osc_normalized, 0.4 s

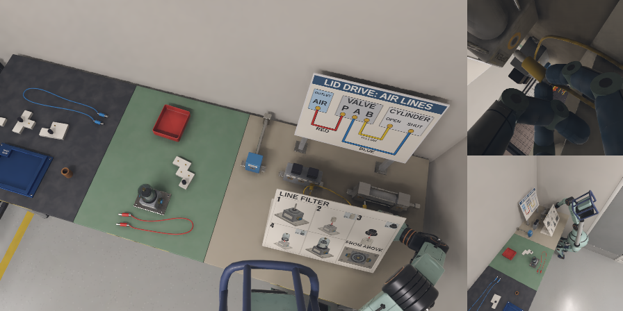R 483 -93 63, 42 79 -45, -91 37 -19, 16, tips 0 28 101, 11 3 144, -7 3 143. Base. Camera 36 292 1408, 37 11 -92, 28 -96 0

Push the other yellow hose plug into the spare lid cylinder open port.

[0.057, 0.096, -0.054, 0.045, -0.055, -0.130, 0.81, 0.000, 0.000, 0.000, 0.000, 0.000, 0.000, 0.000, 0.000, 0.000, 0.000, 0.000, 0.000]
